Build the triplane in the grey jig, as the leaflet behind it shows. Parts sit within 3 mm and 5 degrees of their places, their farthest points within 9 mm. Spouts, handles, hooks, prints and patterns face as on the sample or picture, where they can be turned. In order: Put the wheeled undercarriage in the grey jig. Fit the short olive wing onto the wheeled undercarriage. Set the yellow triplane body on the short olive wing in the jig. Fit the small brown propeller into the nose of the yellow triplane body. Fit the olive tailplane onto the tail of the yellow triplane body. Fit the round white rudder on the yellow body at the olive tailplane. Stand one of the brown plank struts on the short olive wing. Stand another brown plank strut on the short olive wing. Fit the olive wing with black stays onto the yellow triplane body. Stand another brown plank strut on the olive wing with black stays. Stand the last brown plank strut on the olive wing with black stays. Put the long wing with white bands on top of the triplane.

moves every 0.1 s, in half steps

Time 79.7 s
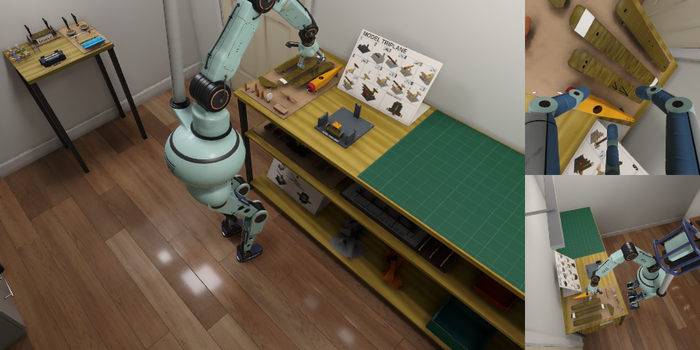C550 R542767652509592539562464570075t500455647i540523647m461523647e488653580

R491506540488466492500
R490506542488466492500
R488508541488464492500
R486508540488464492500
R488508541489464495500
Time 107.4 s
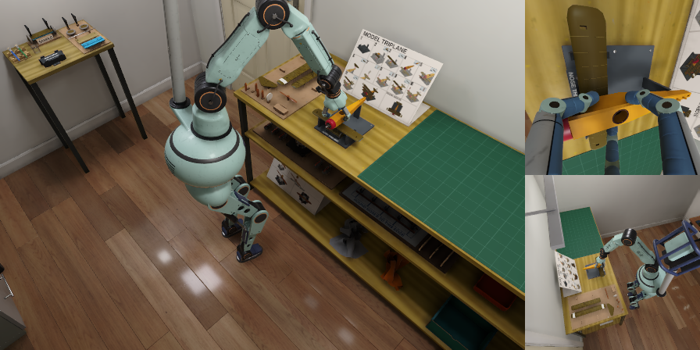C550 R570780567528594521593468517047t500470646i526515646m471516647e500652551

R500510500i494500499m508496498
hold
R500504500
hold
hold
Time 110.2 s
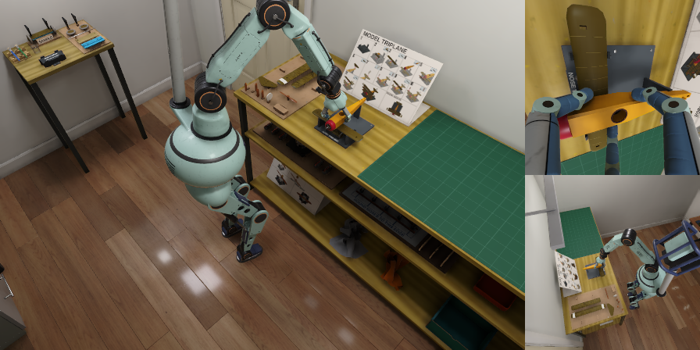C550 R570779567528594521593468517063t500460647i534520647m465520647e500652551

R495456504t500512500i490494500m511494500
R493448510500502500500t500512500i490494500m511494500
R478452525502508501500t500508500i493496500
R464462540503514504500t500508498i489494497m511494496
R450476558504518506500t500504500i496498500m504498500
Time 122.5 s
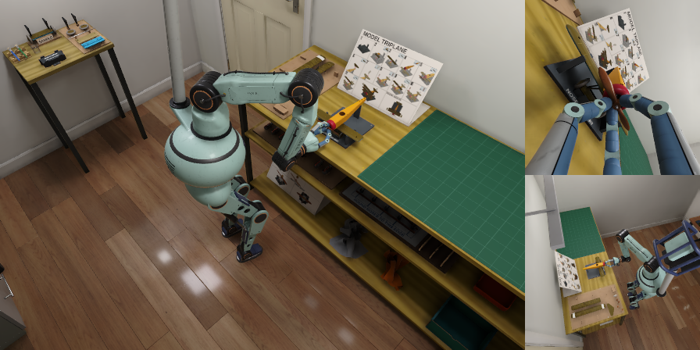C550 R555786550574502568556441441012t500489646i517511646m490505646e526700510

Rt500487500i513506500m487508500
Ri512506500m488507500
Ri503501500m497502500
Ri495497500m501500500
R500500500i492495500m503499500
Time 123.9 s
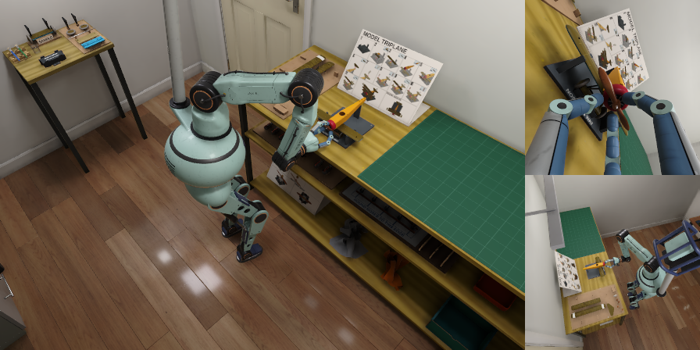C550 R555786550574501568555441441032t500476646i522513647m479512646e526700510

R491500491t500482500i515508499m484509500
R478500482499498502500t500483500i517510499
R466496478498496508500i512507500
R463492481494492515500i504503500
R465490493491488522500
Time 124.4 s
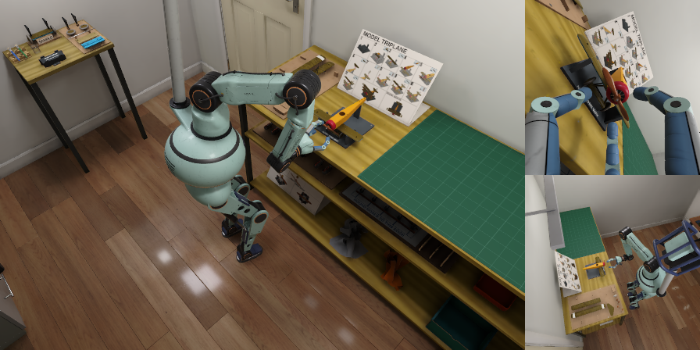C550 R547785545570509570562444445068t500458646i537521647m464521646e522696503

R470488507490486528500
R474486516489484530500
R475486523486484531500
R476486528484484532500
R478486534484484532500
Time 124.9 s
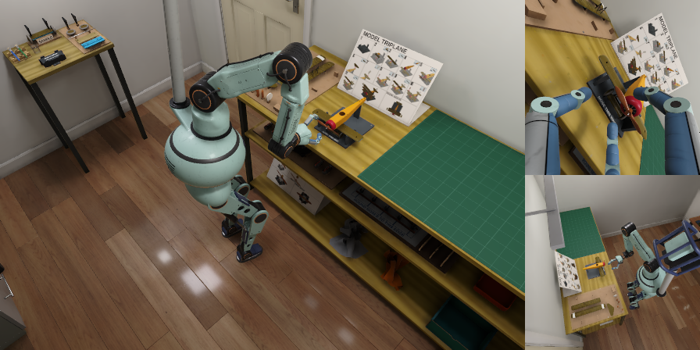C550 R540782551554537576583460461068t500458646i536521647m464521646e515675509

R479486536484484532500
R480488539482486531500
R480488544480486530500
R480488548480486530500
R479488550480486530500
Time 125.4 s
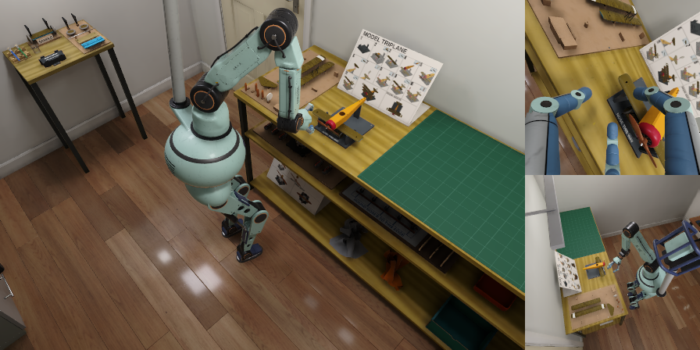C550 R534779563530562572595480478068t500458646i536521647m464521646e505657527

R477488553478488529500
R476488555476488528500
R474490559475488527500
R475490561474490525500
R475490566474490525500
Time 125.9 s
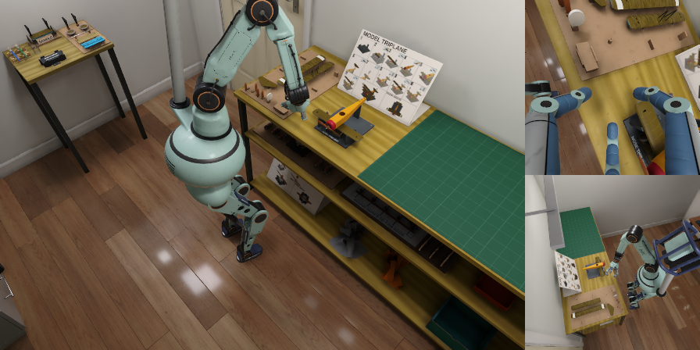C550 R526777579505582557599501490068t500458646i536521647m464521646e492645545

R472492567472490524500
R473494569471490521500
R471494573472492519500
R469496574471494517500
R465498577471494512500
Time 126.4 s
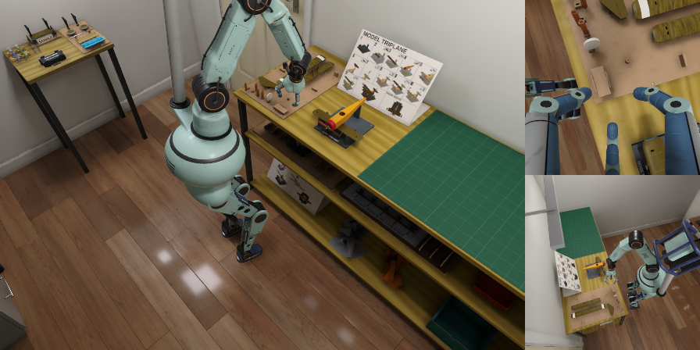C550 R518776596487593536599515495068t500458646i536521647m464521646e485643559

R463498580473494509500
R461500584474496507500
R459502589473496504500
R454506593475496501500
R451508596479496498500
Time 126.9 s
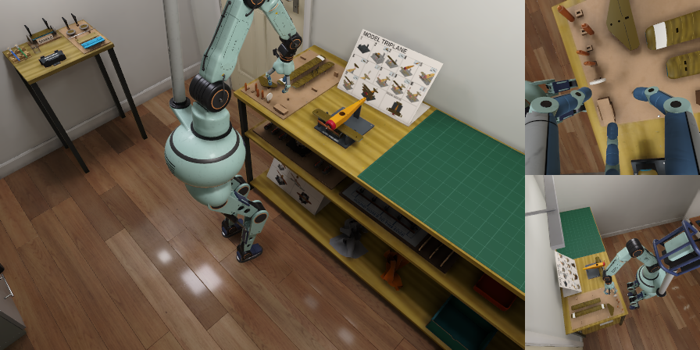C550 R505776622482598509598518496068t500458646i536521647m464521646e481646574

R449514595483496494500
R451520594487498486500
R453526591493500483500
R457534584498500483500
R464542565501498485500
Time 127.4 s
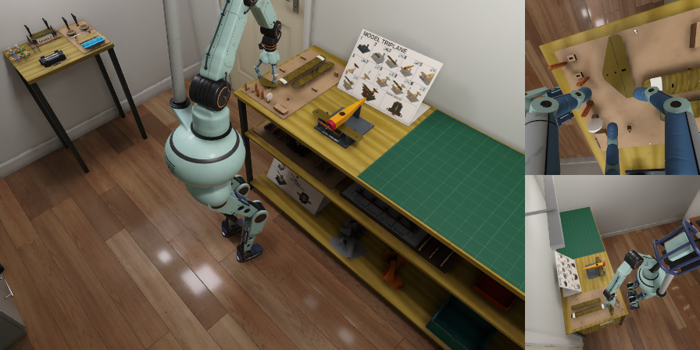C550 R493783646495600499600505497068t500458646i536521647m464521646e475654592

R474548545502498488500
R487542525502500492500
R496532507
R500516500
hold
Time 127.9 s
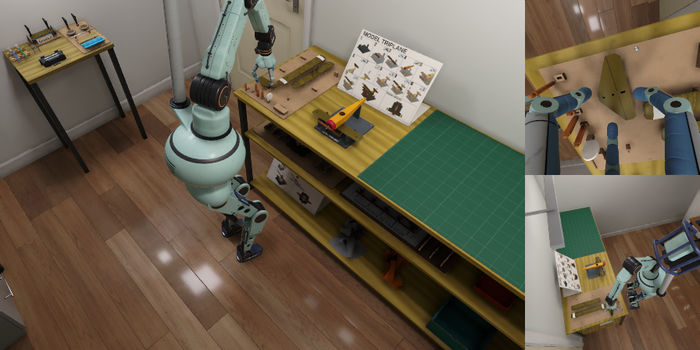C550 R490792650500600500600500497068t500458646i536521647m464521646e474660600

hold
hold
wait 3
R501514503501500498500
R503526504503500499500
R503526504
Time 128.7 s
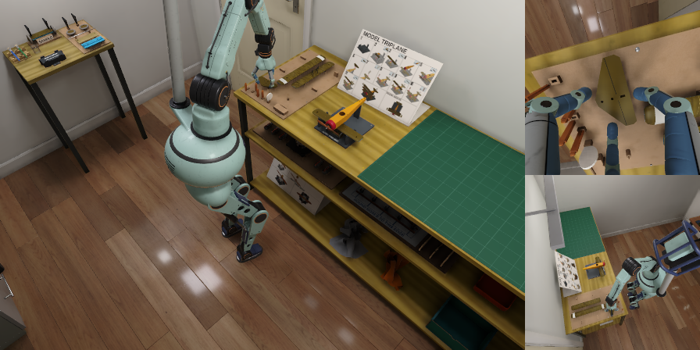C550 R491795651500600501600500497068t500458646i536521647m464521646e475662602

R502520501
R500512500
hold
hold
Rt500506500i495497500m505497500
Rt500501500i498499500m502499500
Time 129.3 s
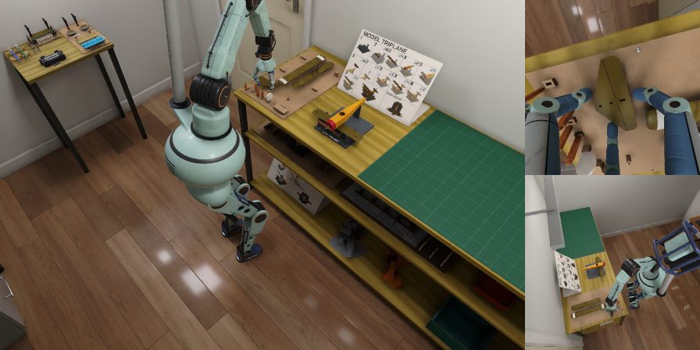C550 R491797651500600501600500497063t500461646i534520647m466520646e475664603

Rt500505499i494496499m506497499
Rt500505500i496497500m504498500
Rt500504500i496498500
Rt500498501i501500501m500500501
Rt500502499i496497499m503498499
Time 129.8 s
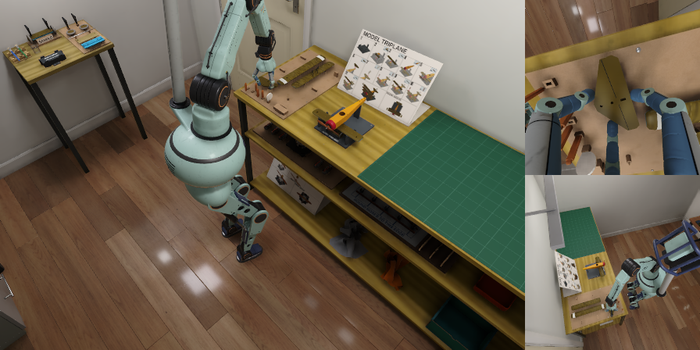C550 R491797651500600501600500497058t500463647i532519647m469518647e475664603

Rt500504499i494496498m505497499
Rt500505499i493496498m506497499
hold
Rm504498499
hold
hold
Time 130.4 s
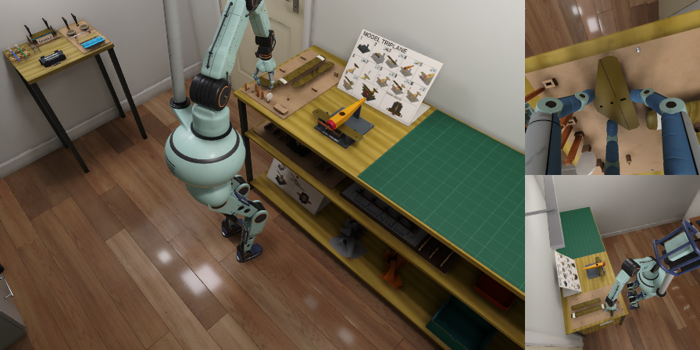C550 R491797651500600501600500497054t500464646i531518646m470516646e475664603

R501484498
R506468496
R522456489
R538452479499502502500
R558454467497502501500
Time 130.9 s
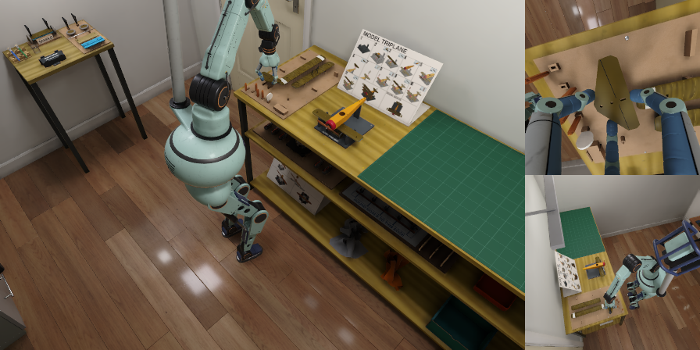C550 R497787648500600501600500497054t500464646i531518646m470516646e476658597

R576458458497502501500i495495499m504500499
R586464452
R589468449497502501500
R589470449497504501500
R592472448
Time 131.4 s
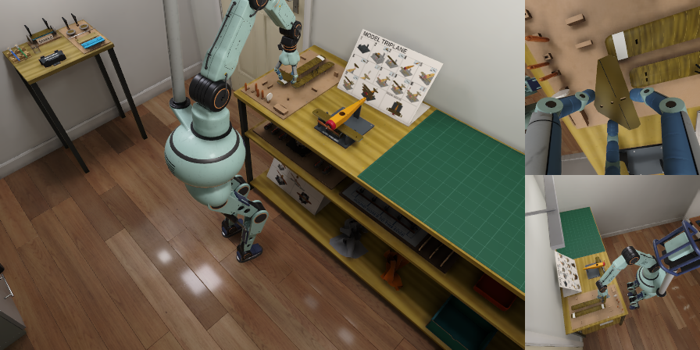C550 R520778634498600500600502494055t500464646i532518647m471517646e483654587

R590476447500504500500
R593476447
R593478447498502499500
R593480447498504499500
R593480447
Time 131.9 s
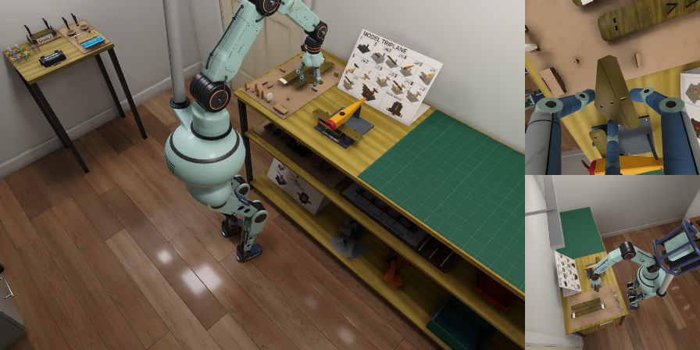C550 R546772620498600500600502491055t500464646i532518647m471517646e492655578

R593480447501502498500i493497498
R593482447501502498500
R591484446500504500500
R590486447
R593488447499502497500
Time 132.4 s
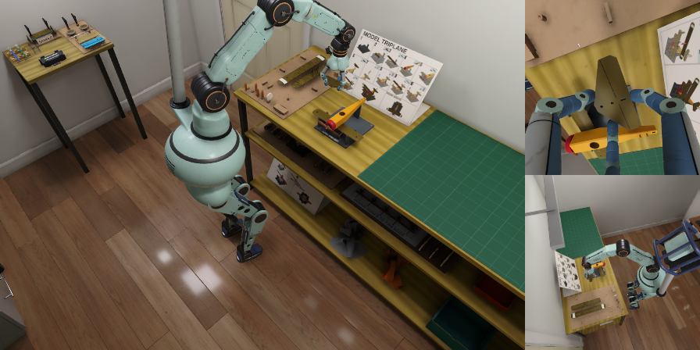C550 R569767606498600500599502489055t500464646i531518646m471517646e503661572

R593490447500504496500
R592492444
R587498448501502498500
R580508454502502496500
R561520464
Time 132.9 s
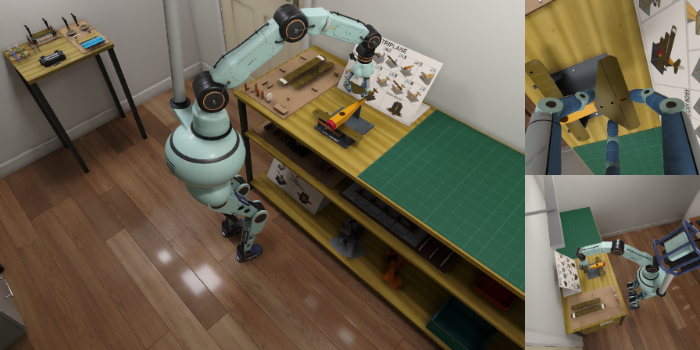C550 R594767591500600501599500487055t500464646i531518646m471517646e515673566

R542528475499502497500
R523530487
R507528495
R500516500501500498500
R500506500
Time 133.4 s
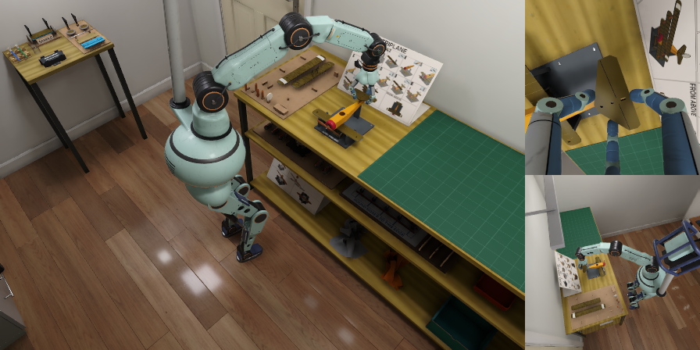C550 R599773589501600501599499486055t500464646i531518646m471517646e520680565

Ri495495498m503499499
hold
hold
hold
hold
R499502502500504500500
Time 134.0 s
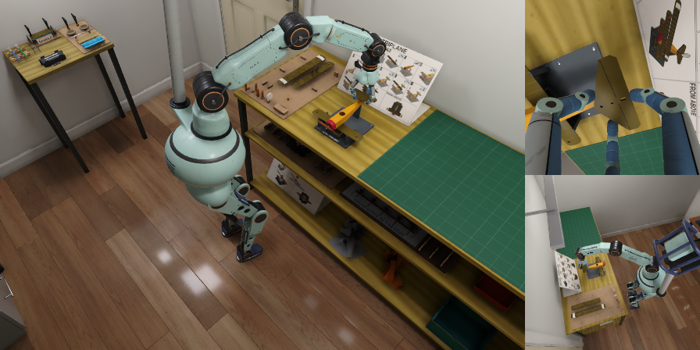C550 R599773589501600501599499486055t500464646i532518646m471517646e520680565

R497504501502506501500
R497506501
R500506500
R501508498
R503512499
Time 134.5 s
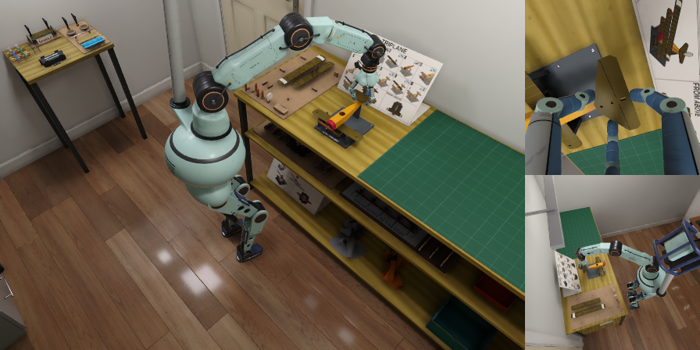C550 R598775589501600502599499484055t500464646i532518646m471517646e520681565

R501512498
R500510500
hold
R500504500i494497499m502499500
hold
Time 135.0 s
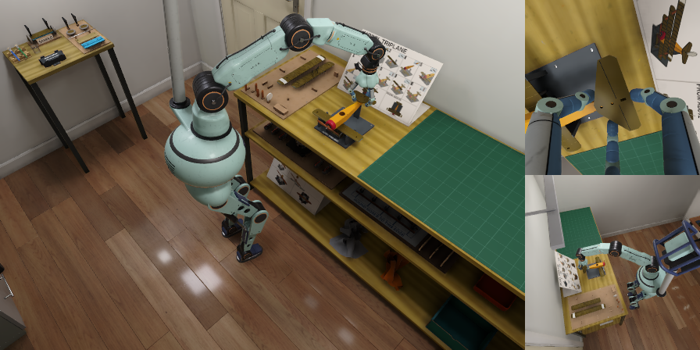C550 R599777589501600502599499484054t500464646i532518646m471517646e521682565

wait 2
Rt500502500i497498500m501500500
Rt500499500i500499500m501500500
Rt500498500i502501500m498501500
Rt500496500i504502500m496502500
Rt500495500i504502500m495503500
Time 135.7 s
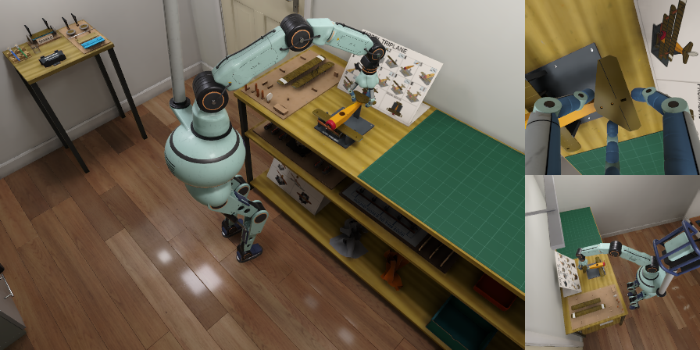C550 R599777589501600502599499484061t500461646i535520647m468518646e521682565

Ri502501500m495503500
Ri501501500
hold
hold
hold
R500488500
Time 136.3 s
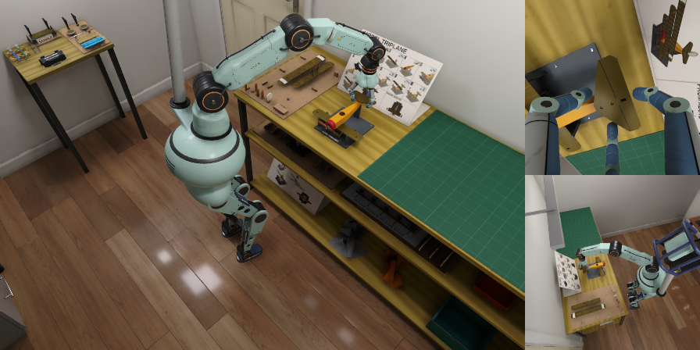C550 R599777589501600502599499484067t500458646i536521646m464520646e521682565

R500478500
R500474500
R498480499t500506500i495497500m505498500
R497488501500504500500t500512500i490494500m510494500
R496496500500508500500t500512500i490494500m510494500
